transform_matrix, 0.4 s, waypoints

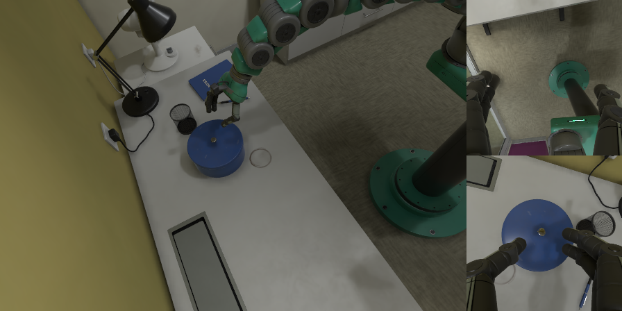R 952 -274 223, 56 -4 -82, 26 -94 22, 46, tips 0 -32 145, 12 31 147, -12 31 147. L 514 284 347, 0 0 -100, -14 -99 0, 126, tips 0 75 145, 12 -74 147, -12 -74 147. Camera 996 252 854, -5 -51 -86, -93 35 -15
right matrix: 0.782 0.263 0.565 0.952 0.342 -0.939 -0.036 -0.274 0.521 0.221 -0.824 0.223; gripper: 0.046; thumb: 0.000 -0.032 0.145; index: 0.012 0.031 0.147; middle: -0.012 0.031 0.147
left matrix: 0.990 -0.140 0.000 0.514 -0.140 -0.990 0.000 0.284 0.000 0.000 -1.000 0.347; gripper: 0.126; thumb: 0.000 0.075 0.145; index: 0.012 -0.074 0.147; middle: -0.012 -0.074 0.147

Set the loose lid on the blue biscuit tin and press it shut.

right matrix: 0.786 0.265 0.559 0.944 0.342 -0.939 -0.035 -0.274 0.515 0.219 -0.829 0.228
